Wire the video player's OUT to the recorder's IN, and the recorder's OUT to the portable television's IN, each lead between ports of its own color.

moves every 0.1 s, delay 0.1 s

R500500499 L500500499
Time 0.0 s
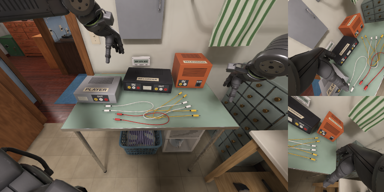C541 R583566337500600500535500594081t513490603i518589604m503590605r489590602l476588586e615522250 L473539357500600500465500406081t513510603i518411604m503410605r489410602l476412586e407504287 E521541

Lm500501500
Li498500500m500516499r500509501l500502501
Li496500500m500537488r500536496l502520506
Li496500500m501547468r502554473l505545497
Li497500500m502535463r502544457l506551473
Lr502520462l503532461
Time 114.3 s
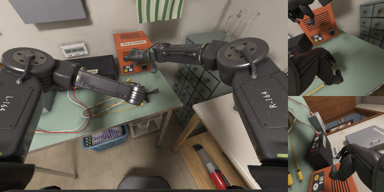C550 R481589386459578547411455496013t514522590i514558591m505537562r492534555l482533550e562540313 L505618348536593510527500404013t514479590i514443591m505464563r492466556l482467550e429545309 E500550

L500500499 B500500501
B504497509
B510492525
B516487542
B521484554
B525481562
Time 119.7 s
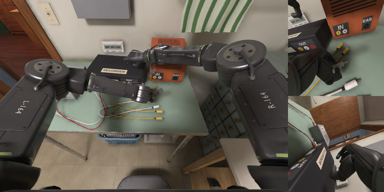C550 R481591386459578547411455496013t514522590i514558591m505537562r492534555l482533550e562542313 L510625352540591504530491405002t515472590i515452591m505463553r492465548l482466544e432553310 E500550

R500509498 L486498502489482489500
R501509498 L485498502489481489500r499499499
R501509499 L484499502489481488500e484503495
R500510499 L482499502489481488500
R500510499 L480499503489482488500
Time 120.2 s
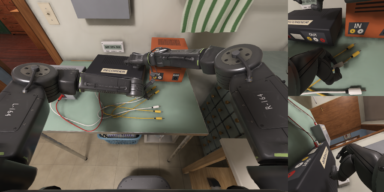C550 R481594386459578547411455496013t514522590i514558591m505537562r492534555l482533550e563544313 L504623353554584503549471418002t515472590i515452591m505463553r491464547l482465543e425555308 E500550

R500509499 L479499503489482488500
R500509499 L478499503489482488500
R500509499 L477500503489481489500
R500509498 L477500503489482489500
R500509498 L478500503489482488500
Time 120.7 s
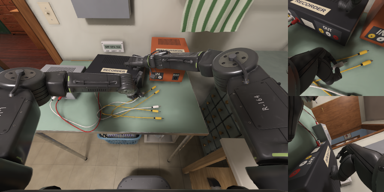C550 R481598386459578547411455496013t514522590i514558591m505537562r492534555l482533550e562547313 L496622354566575506561450439002t515472590i515452591m505463553r491464547l482465543e417557305 E500550

R500509499 L479499503489482488500
R500509499 L480500503489481488500e484502491
R500509499 L482500503489481489500
R500509499 L484500503489481489500
R500509499 L486501503489482488500
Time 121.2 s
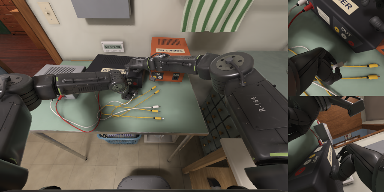C550 R481601386459578547411455496013t514522590i514558591m505537562r492534555l482533550e562550313 L488621356576564514564432465002t515472590i515452591m505463553r491464547l482465543e410558301 E500550

R500509499 L488501502489482488500
R500510499 L489502502489482488500
R500509499 L486501507491485490500
R500509499 L481502515493489493500
R500509500t501499501 L481503520
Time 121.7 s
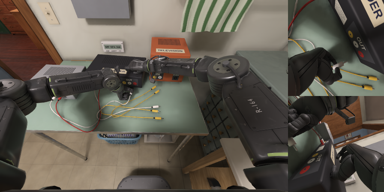C550 R481604386459578547411455496012t513523590i514558591m505537562r492534555l482533550e561552314 L483621358580554525557418492002t515472590i515452591m505463553r491464547l482465543e406561298 E500550

R500509501500500500500 L486505522
R500509501t504497501 L493505517t501492497i502509495
Rt505496502 L497503510500499500500t501493497i502507496m500499499
Rt506495502 Li501507496
Rt507494502
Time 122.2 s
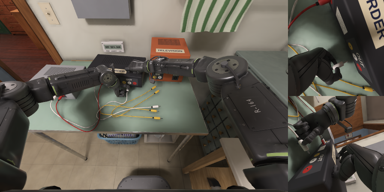C550 R481605386460578548410456496009t511525589i514558591m505537562r492534555l482533550e561552314 L478622365581552527555416498002t515472590i516452591m505462553r491464547l482465543e407563299 E500550

Rt508493502
Rt509492502 L501501500
hold
Rt510491502
Rt511490503 L501501501
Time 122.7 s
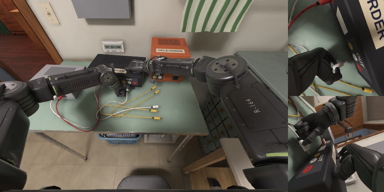C550 R481605386460578548410457496009t511525589i514558591m505537562r492534555l482533550e560552314 L478622366581552528555416498003t515472590i515452591m505462552r491464547l482465543e407563298 E500550

Rt512489503 L502501501
Rt513489502
Rt514488502
hold
Rt514488501
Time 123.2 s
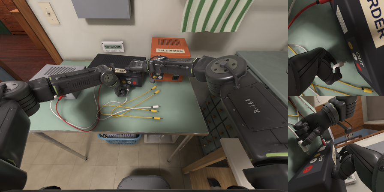C550 R481605387460578548410457495010t511524590i514558591m505537562r492534555l482533550e560552314 L478622366581552528555416498003t515472590i515452591m505462552r491464547l482465543e408563299 E500550

Rt513488501
hold
hold
hold
Rt512489500
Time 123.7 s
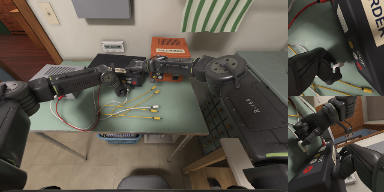C550 R481605387460578548410457495012t512522590i514558591m505537562r492534555l482533550e560552314 L478622366581552528555416498003t515472590i515452591m505462552r491464547l482465543e408563299 E500550

hold
Rt512490499
hold
hold
hold
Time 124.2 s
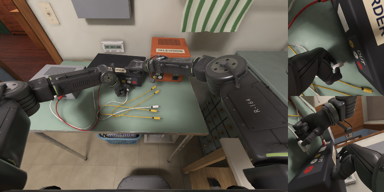C550 R481604387460578548410457495013t513521589i514558591m505537562r492534555l482533550e560552314 L478622366581552528555416498003t515472590i515452591m505462552r491464547l482465543e408563299 E500550

hold
hold
hold
hold
R501502496t511492500 Lt500494497
